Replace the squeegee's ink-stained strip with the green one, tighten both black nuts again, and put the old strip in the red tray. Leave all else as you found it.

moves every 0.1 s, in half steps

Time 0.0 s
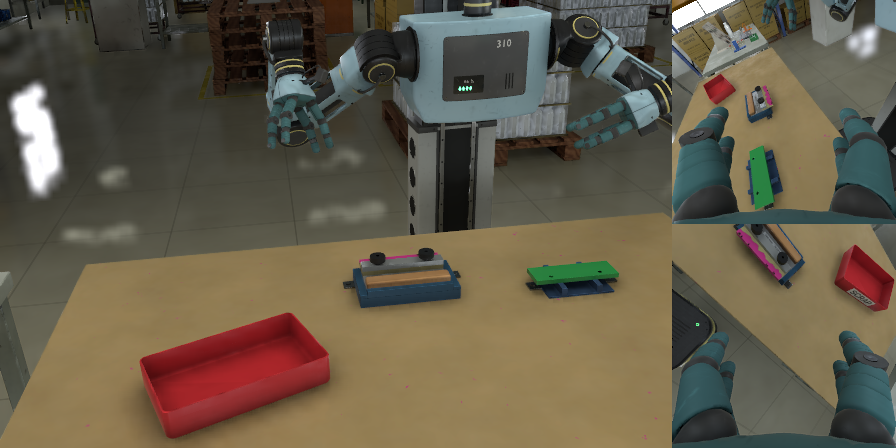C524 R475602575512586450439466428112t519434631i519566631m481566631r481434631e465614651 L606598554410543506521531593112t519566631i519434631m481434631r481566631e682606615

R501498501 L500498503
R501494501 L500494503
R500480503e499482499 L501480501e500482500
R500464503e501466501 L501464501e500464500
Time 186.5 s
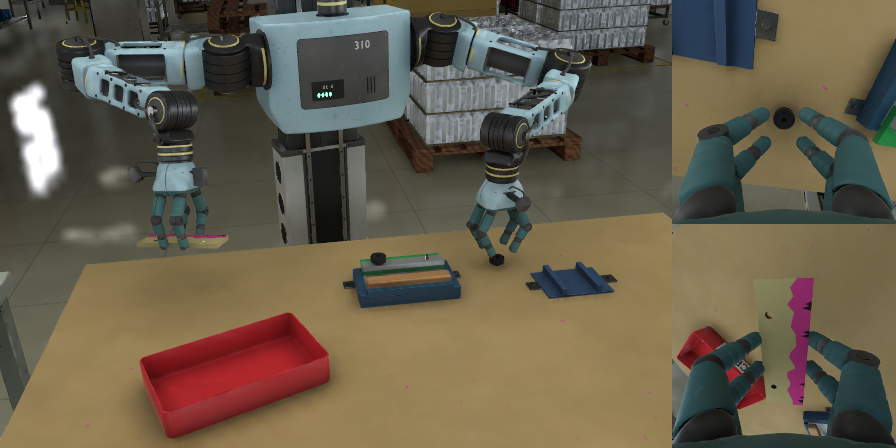C524 R424625518499597476524524594043t518470631i519530631m481530631r481470631e371560585 L568647542500600500404500473029t519523631i519477631m481477631r481523631e612581604

L501518501
L501534501
L500540503
L499530501
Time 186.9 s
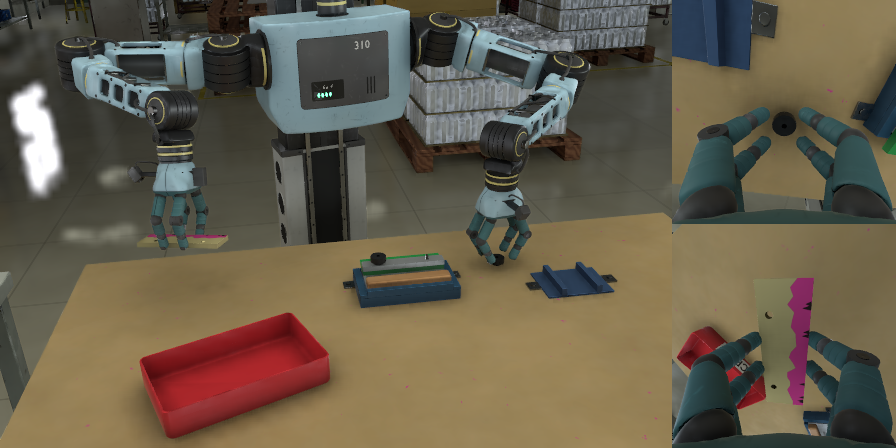C524 R424625518499597476524524594043t518470631i519530631m481530631r481470631e371560585 L568651542500600500404500473029t519523631i519477631m481477631r481523631e611583604

L499518501
hold
hold
hold
L501498501500502500500t500495500i500505500m500505500r500494500
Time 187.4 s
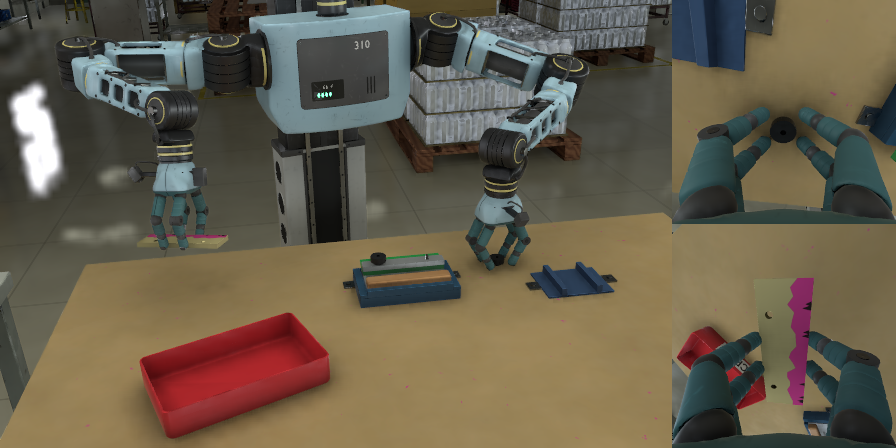C524 R424625518499597476524524594043t518470631i519530631m481530631r481470631e371560585 L567654542500600500404500473029t519523631i519477631m481477631r481523631e611584603

L503496503500506500500
Lt500495500i500505500m500505500r500494500
Lt500495500i500505500m500505500r500494500
Lt500495500i500505500m500505500r500494500
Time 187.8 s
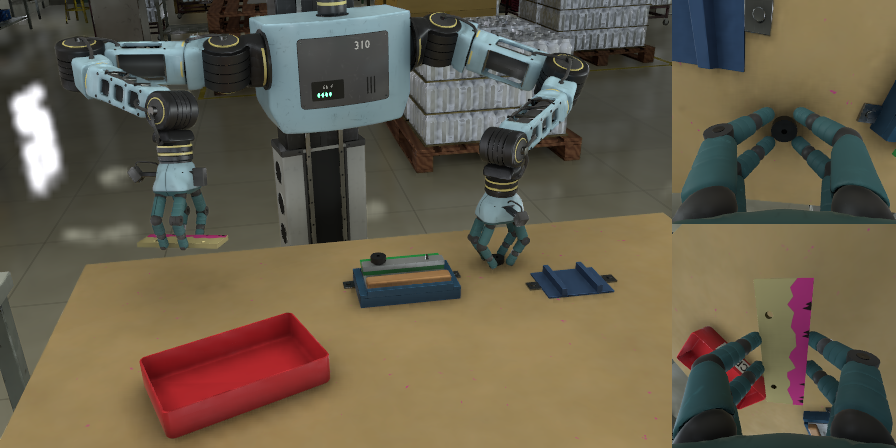C524 R424625518499597476524524594043t518470631i519530631m481530631r481470631e371560585 L568653542500600500403500475017t519517631i519483631m481483631r481516632e611584604

Lt500495500i500505500m500505500r500494500
Lt500495500i500505500m500505500r500494500
Lt500495500i500505500m500505500r500494500
Lt500495500i500505500m500505500r500494500
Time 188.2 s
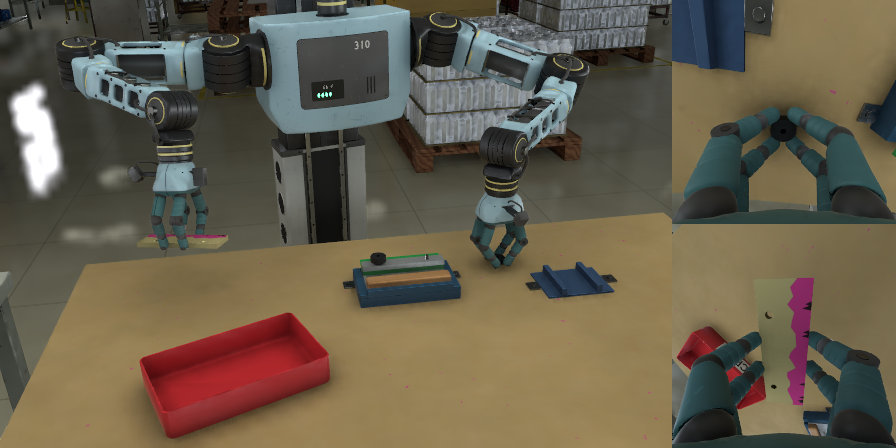C524 R424625518499597476524524594043t518470631i519530631m481530631r481470631e371560585 L568653542500600500403500475006t519510631i519488631m481489631r481509632e611584604

Lt500495500i500505500m500505500
Lt500499500i500506500m500501500r500496499
L499498501t500498499i500504499m500503499r500495498
L499480501t500494497i500508496m500509496r500490495
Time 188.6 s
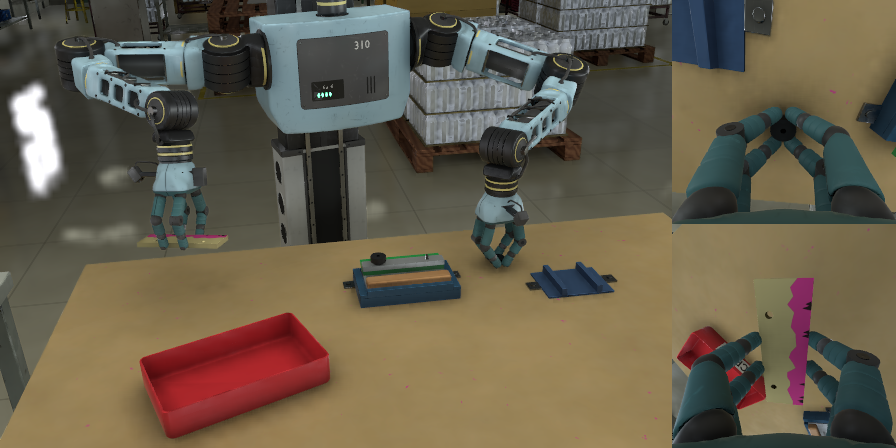C524 R424625518499597476524524594043t518470631i519530631m481530631r481470631e371560585 L568653542500600500403500475002t519509632i519490632m481490632r481508632e611584604

L494456500t500491496i500512494m500514494r500486494e503482494
L482430495500498500500t500490496i500514493m500515493r500485493e502474487
L465416491e494472473
L440424482500496500500e480480451
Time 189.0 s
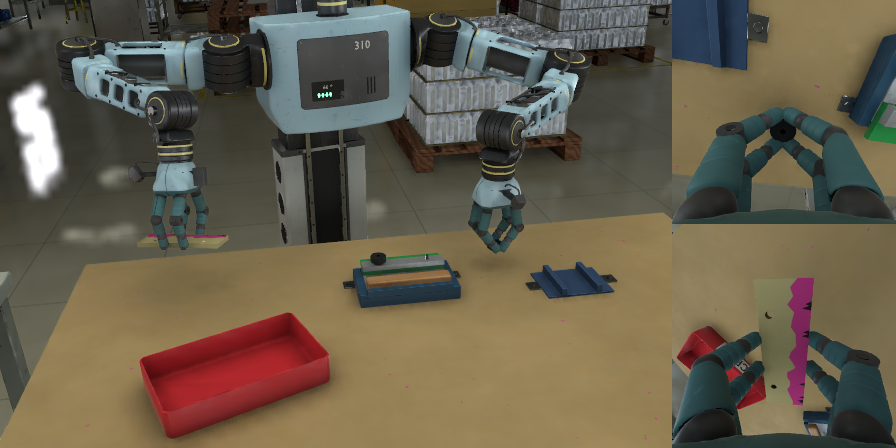C524 R424625518499597475524524594043t518470631i519530631m481530631r481470631e371560585 L565643541500600500403500475000t519505630i519492631m481492631r481505631e611580602

L418442475
L400468467500496500500i500513494r500486493
L393486465
L394502467500496500500
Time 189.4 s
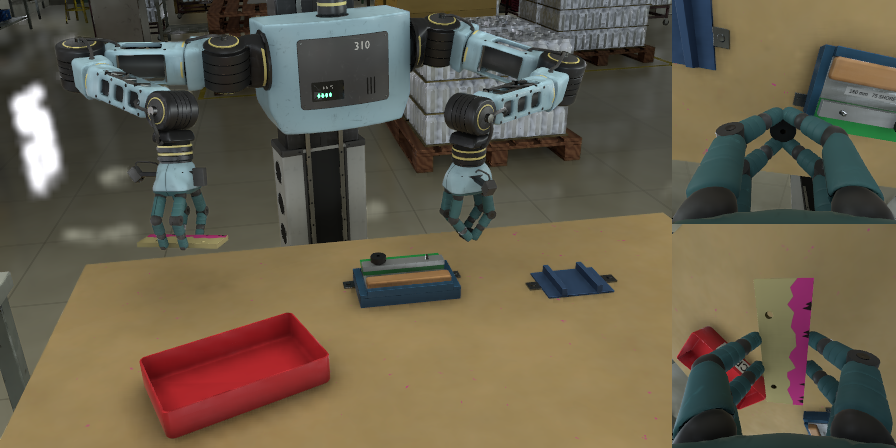C524 R424625518499597476524524594043t518470631i519530631m481530631r481470631e371560585 L549636535500600500404500473000t519505631i519492631m481492631r481505631e603580589

L402508470
L422514476
L441514483
L468512491
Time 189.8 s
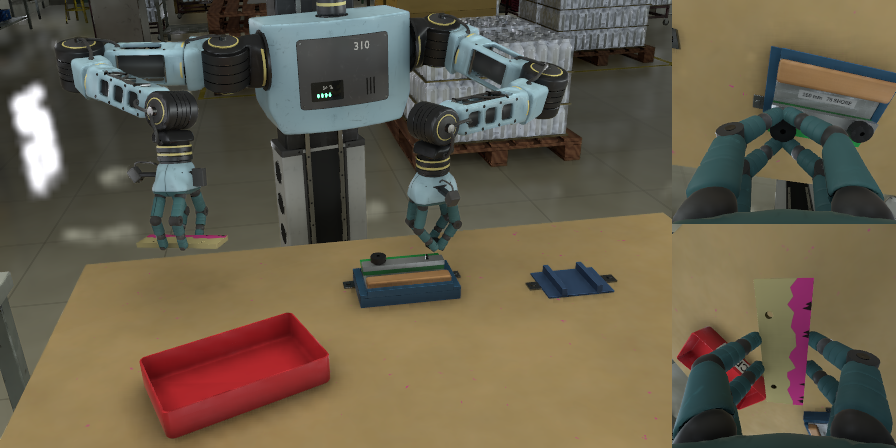C524 R424625518499597476524524594043t518470631i519530631m481530631r481470631e371560585 L534638530501600501404501471000t519505631i519492631m481492631r481505631e593582579

hold
hold
hold
hold
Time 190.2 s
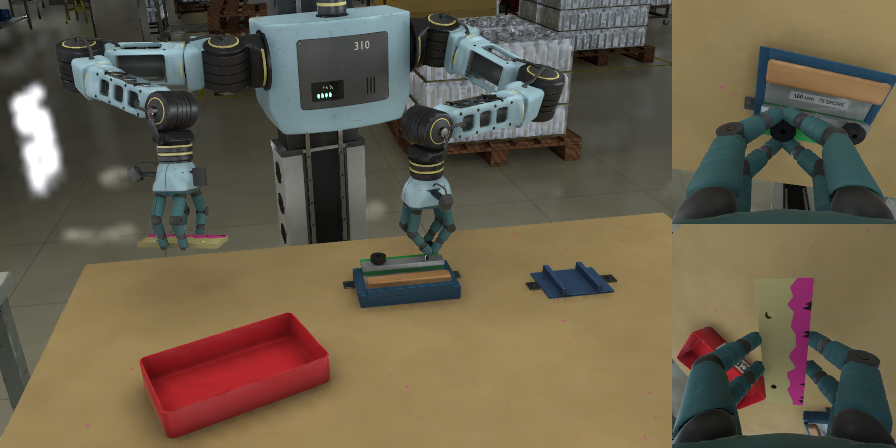C524 R424625518499597476524524594043t518470631i519530631m481530631r481470631e371560585 L532638530500600500404500472000t519505631i519492631m481492631r481505631e591583578

L500498503499498501500
L501502501499496501500e501492499
L501506501500492500500e499496499
L503508500500490500500
